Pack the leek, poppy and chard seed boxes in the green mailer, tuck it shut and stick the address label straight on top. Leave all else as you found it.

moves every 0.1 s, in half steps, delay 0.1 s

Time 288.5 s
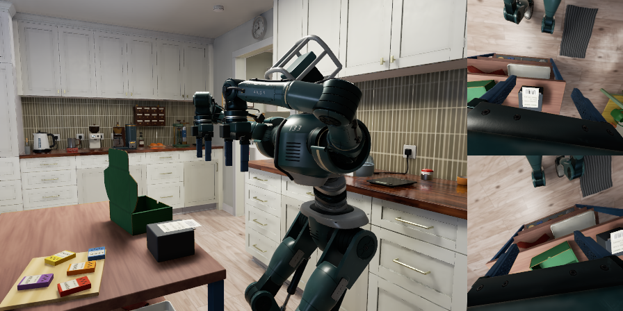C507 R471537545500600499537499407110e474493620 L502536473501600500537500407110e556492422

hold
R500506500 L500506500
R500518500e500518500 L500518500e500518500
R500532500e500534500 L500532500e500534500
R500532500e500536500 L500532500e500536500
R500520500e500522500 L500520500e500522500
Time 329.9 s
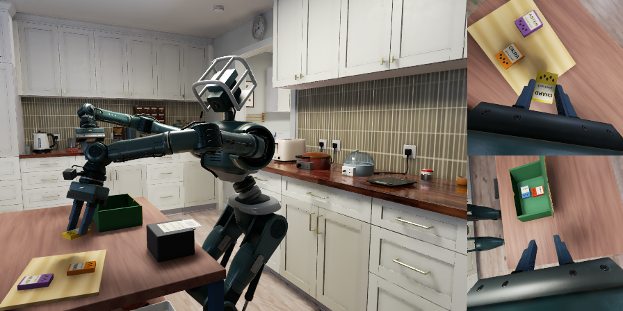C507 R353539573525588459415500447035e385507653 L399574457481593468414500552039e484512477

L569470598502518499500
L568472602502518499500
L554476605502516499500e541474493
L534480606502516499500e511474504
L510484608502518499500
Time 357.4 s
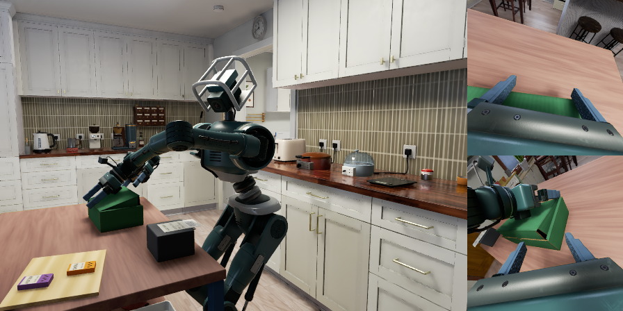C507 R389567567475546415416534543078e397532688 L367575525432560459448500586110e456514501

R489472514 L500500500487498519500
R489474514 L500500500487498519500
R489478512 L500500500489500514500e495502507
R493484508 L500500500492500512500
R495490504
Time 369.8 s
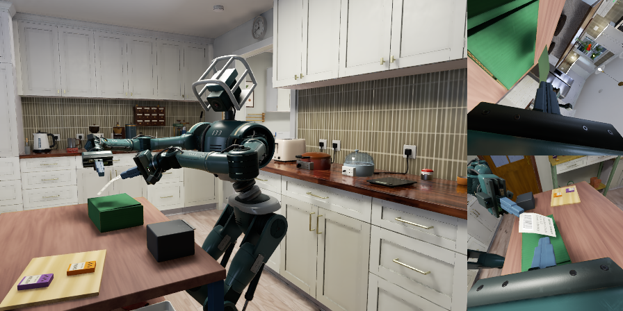C507 R374551544545546424414500449000e383533653 L400552529407533519463411473000e506532469

L499518498509494505500
L499524498512492508500
R500502497 L499526498513494510500
R499506493504500502500 L502528499512494508500
R502516480515500509500 L504528502
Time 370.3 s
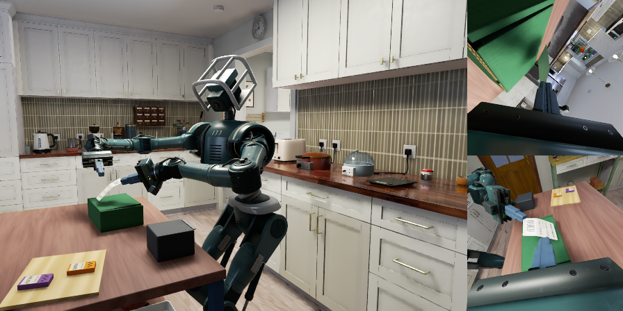C507 R374551544545547424414500449000e383532652 L400558529404524516471412462000e508543470

R508528468524502514500 L508528507499502498500
R517538461531502519500 L511528507493506495500
R524546457532500520500 L511530507491506495500
R530550455525500515500 L509530505489506493500
R530552455516500510500 L507530505489506493500
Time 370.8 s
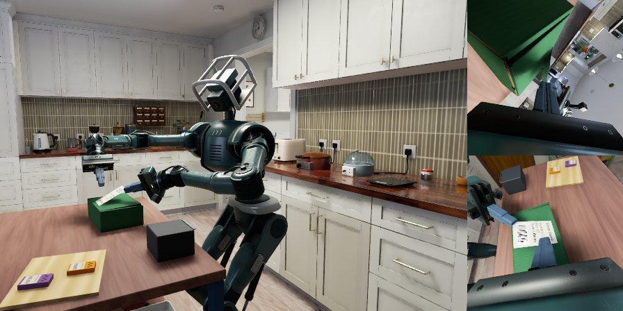C507 R379562533536570439414500450000e382526638 L402566531406529519467411468000e509545471

R528550459 L505526503491506495500
R524546465 L503522503493504495500
R513536481 L501512502
R505526493 L501504502499502498500
R502522499 L501502502
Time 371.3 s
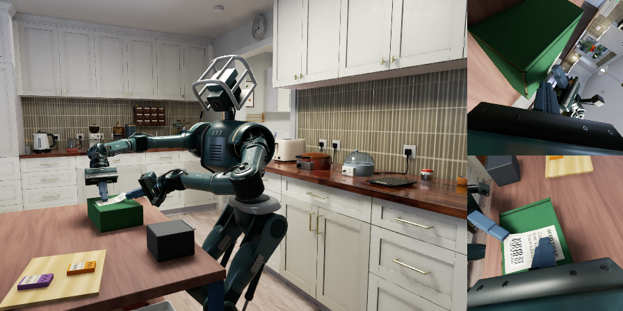C507 R384572526534573440414499450000e383529631 L403570531408533520463411474000e509545471

R502522499
R502522499
hold
hold
L500500503502500499512
R502520499 L500498503
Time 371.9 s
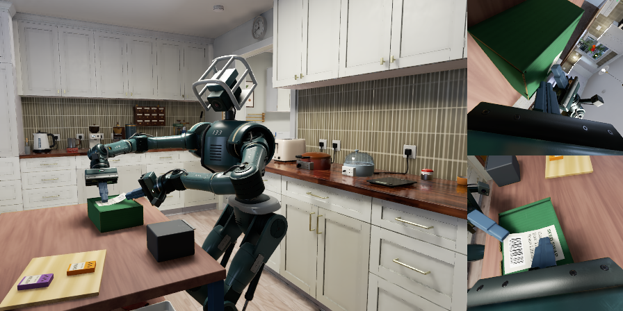C507 R384572526534572440414499450000e383529631 L403571531408533520463411474004e509545471

hold
hold
L499500498
R502518499 L499498498
R502516499 L500496497
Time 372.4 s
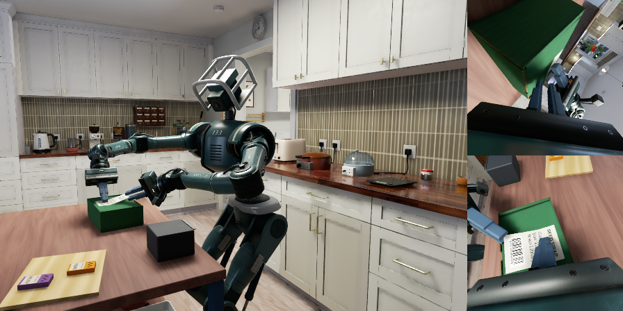C507 R384572525534572440414499450000e383529631 L403570531408533520462411474012e509544470

L500496497
R502514499 L507496497
L515494496
L522490492
R502512499 L529488492
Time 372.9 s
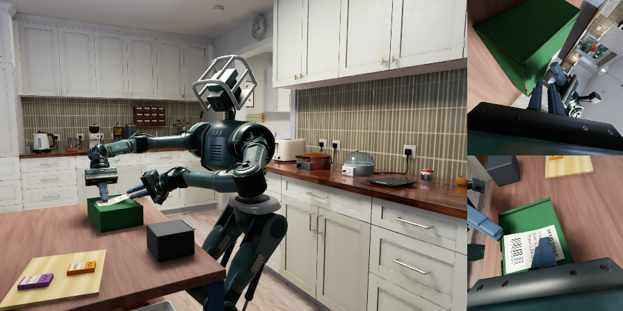C507 R384572525534572440414499450000e383529631 L406568531408533520462411474012e512543470

R502504499 L533486484
R500490500 L534480472
R504474502 L534474462498502501500
R512462508 L534470457
R522472518500500500522 L532470454500500500538
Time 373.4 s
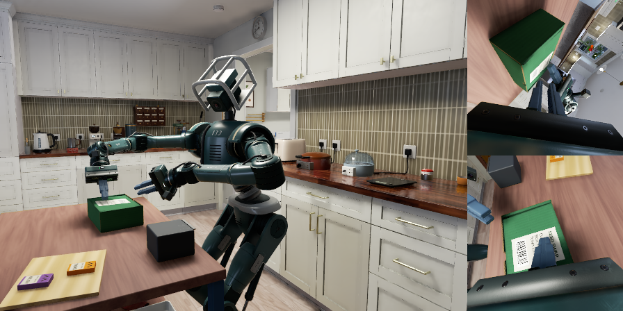C507 R385567526534573441414500450000e383527632 L416562522408533520463411475012e528535469

R534488526 L532470454
R541500528 L530472455
R537506524 L528476459
R524514517 L524476463
R510522510e501498507 L519478469e523488507
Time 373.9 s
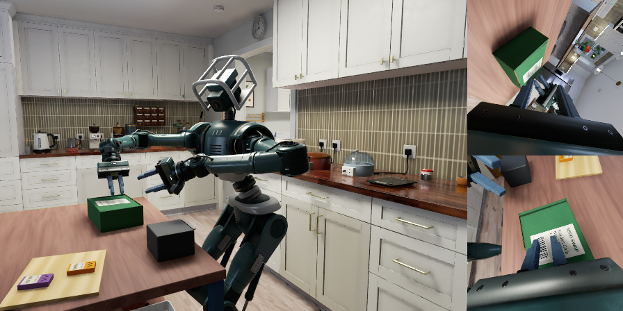C507 R394567532534573441414500450022e382525640 L424554511408533520463411474050e543527472

R504526502 L515480475
R500526500 L517480476
R500522500 L515482480
R500516500 L509488485
R500514500 L505494491
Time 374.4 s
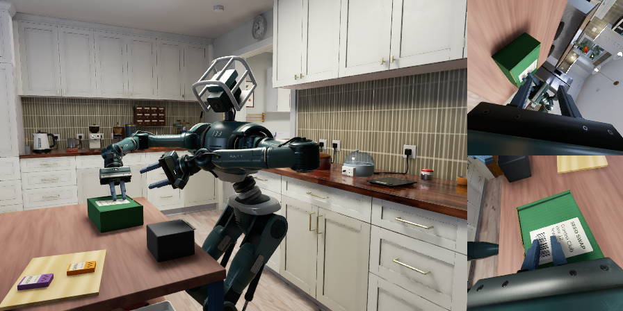C507 R395572533534573440414499450022e382527640 L428549505408533520463411474050e550526474

hold
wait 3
L499502498
L497504497
hold
hold
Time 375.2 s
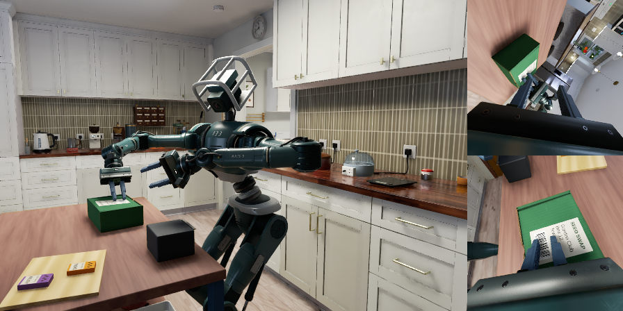C507 R395572533534572440414499450022e382527641 L428549504408533520463411474050e551526474

hold
R500506500
R500494500
R500474500
R497452503500500500540
R486442514495500497540
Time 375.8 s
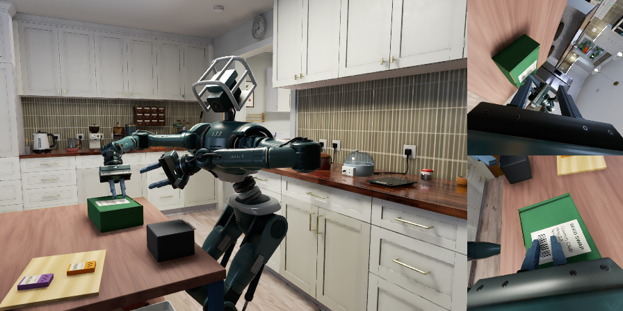C507 R394567533534573441414499450022e382524641 L428549504408533520463411474050e551526474

R473444527492500493540
R457446540487500490538
R449446549481500490500
R445448553481500490500
R448450550481500490500
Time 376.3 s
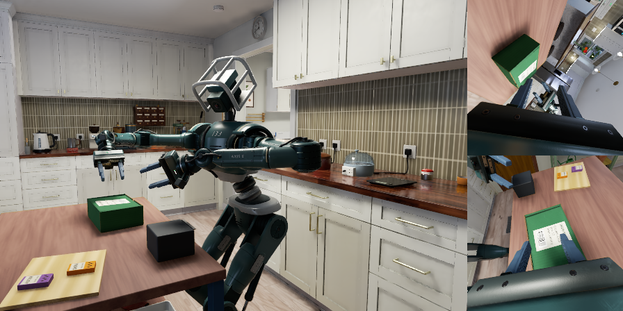C507 R383551544540561431414500450068e383526654 L428549504408533520463411474050e551526474

R462464539487500493500
R475478526492500493500
R488490510
hold
R500500500
